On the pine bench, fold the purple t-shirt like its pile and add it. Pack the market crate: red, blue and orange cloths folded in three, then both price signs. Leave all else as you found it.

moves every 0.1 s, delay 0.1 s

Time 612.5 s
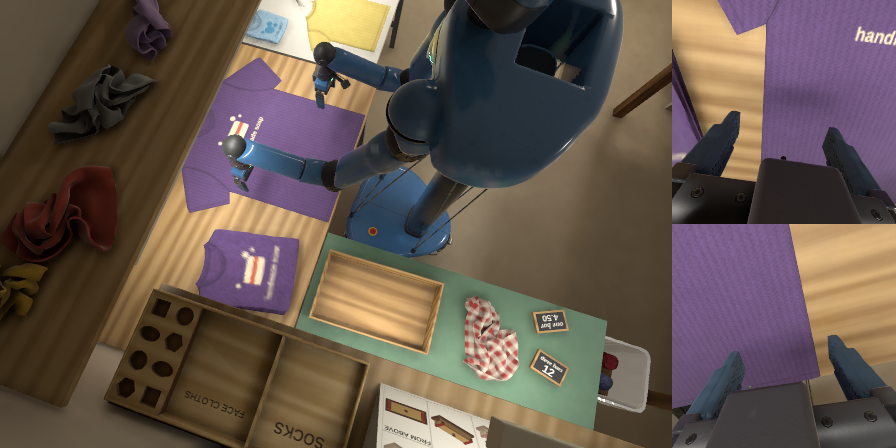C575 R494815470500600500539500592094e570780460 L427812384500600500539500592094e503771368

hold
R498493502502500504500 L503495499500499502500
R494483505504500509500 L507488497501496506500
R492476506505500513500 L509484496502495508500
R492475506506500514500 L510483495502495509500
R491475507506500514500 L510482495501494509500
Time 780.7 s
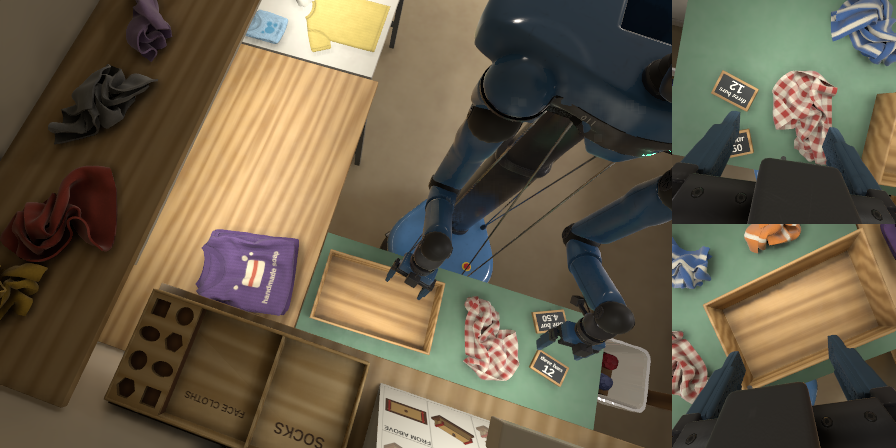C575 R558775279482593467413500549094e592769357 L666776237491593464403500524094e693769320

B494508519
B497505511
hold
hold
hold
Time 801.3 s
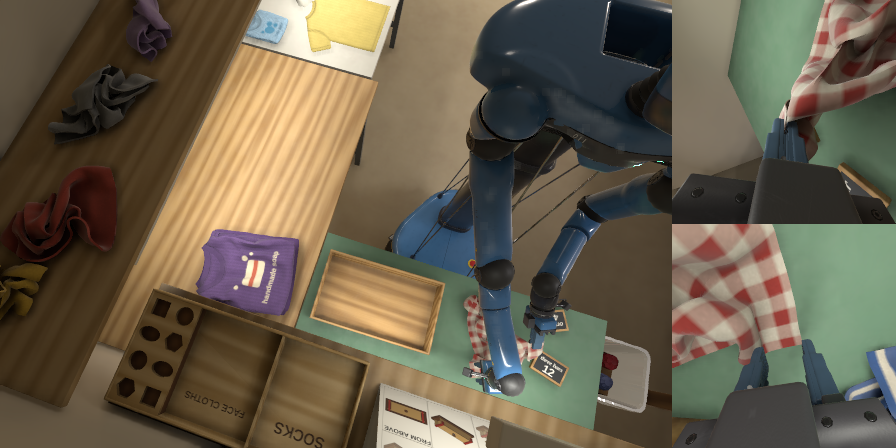C575 R625837215500600500501500400040e611751288 L666816237507562422495579562003e713786344

R500515500e500516500 Le499516499
R500513500e500513500 L500500500e499514499
R500509500e500510500 Le499510499
Re500505500
hold
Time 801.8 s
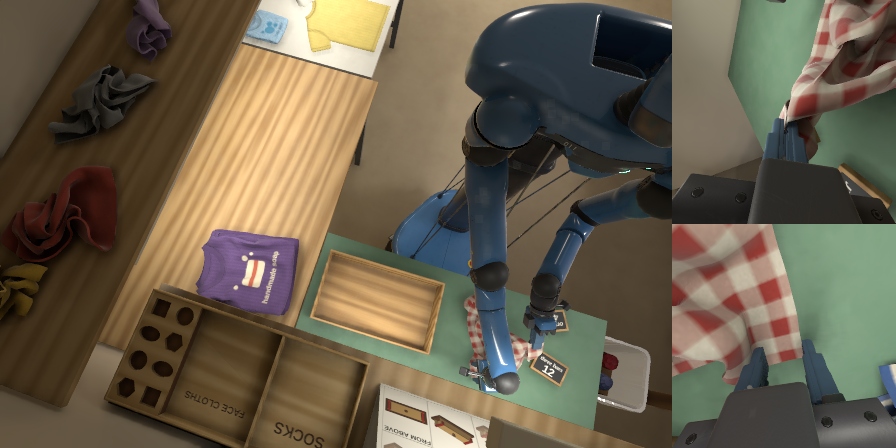C575 R625844215500600500501500400040e611757288 L666816236507562422495579562003e712793343

R500500501
hold
hold
hold
R500501500
R500502500
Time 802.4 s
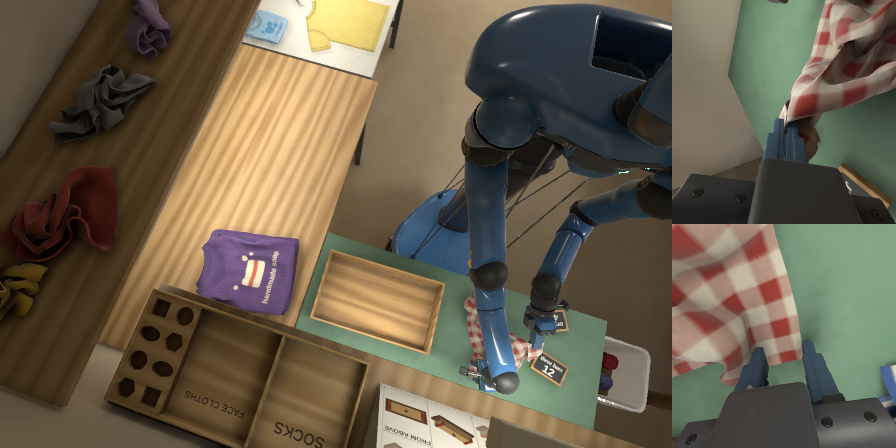C575 R625844215500600500501500400040e611757288 L666816236507562422495579562003e712793343

R500503500
R500503500
R500502500
R500503500
R500503500500500500497
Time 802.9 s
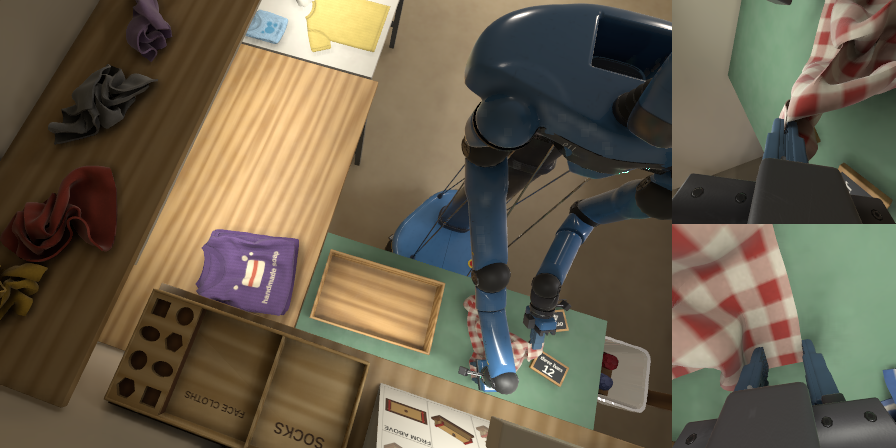C575 R625846215500600500501500400040e611754286 L666816236507562422495579562003e712793343

R500503500500500500496
R500503500500500500508
hold
hold
hold
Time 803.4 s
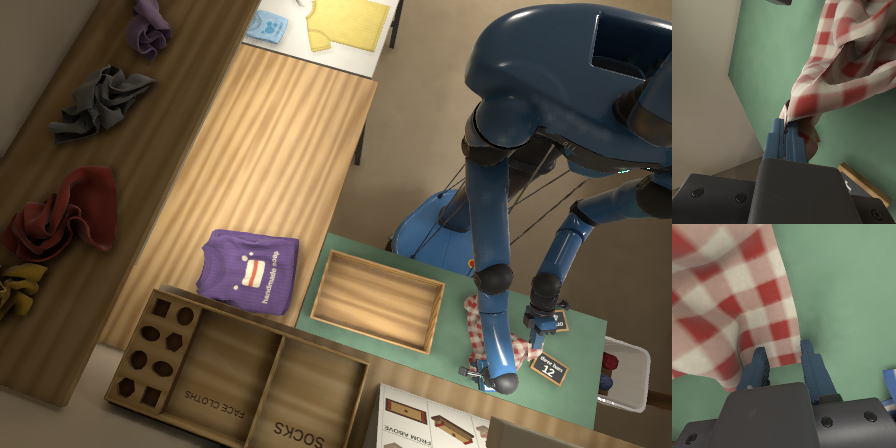C575 R625846215500600500501500400036e611752285 L666816237507562422495579562003e712793343

R500504501 L500500500
R500504501500500500495
hold
hold
R500503501
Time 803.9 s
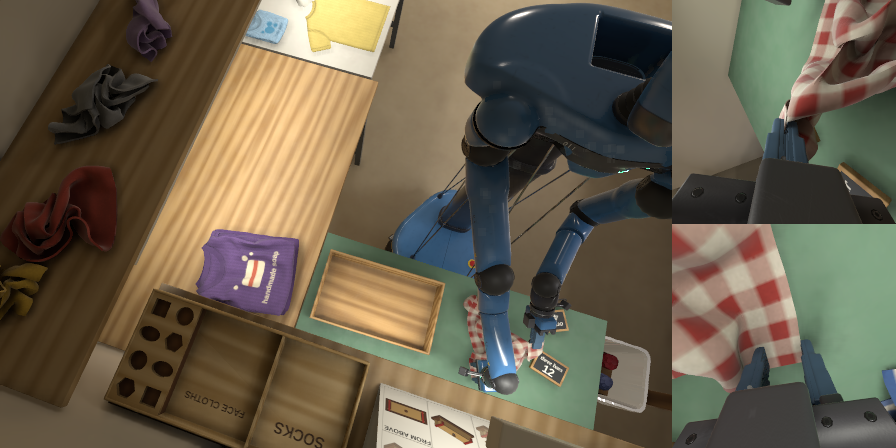C575 R625846215500600500501500400038e611751285 L666816237507562422495579562003e712793343

hold
hold
R500504501500500500494
hold
R500503501500500500494
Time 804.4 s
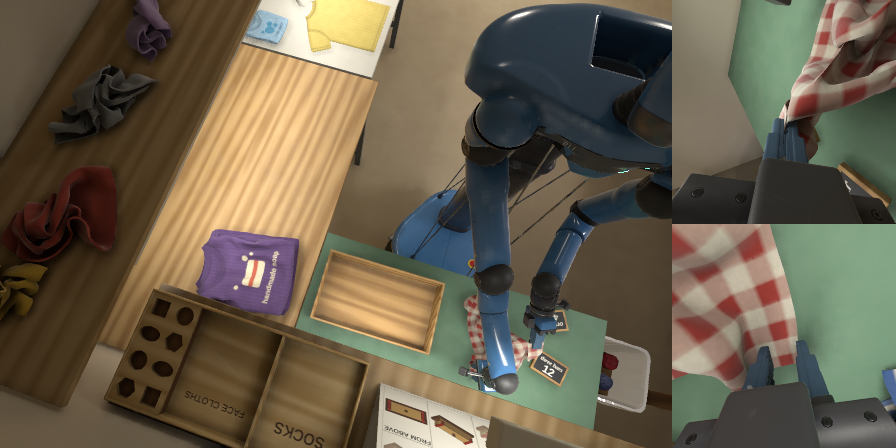C575 R625846215500600500501500400028e612751284 L666816237507562422495579562003e712793343

hold
R499504501500500500494
hold
R499503502500500500494
hold
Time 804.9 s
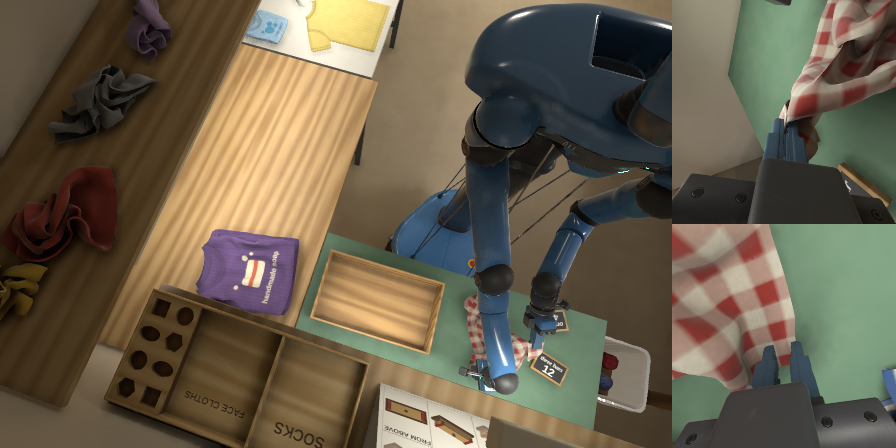C575 R625845215500600500501500400012e611753286 L666816237507562422495579562003e712793343

R500504501500500500497
hold
R500504501500500500497
hold
R499503502501500500508
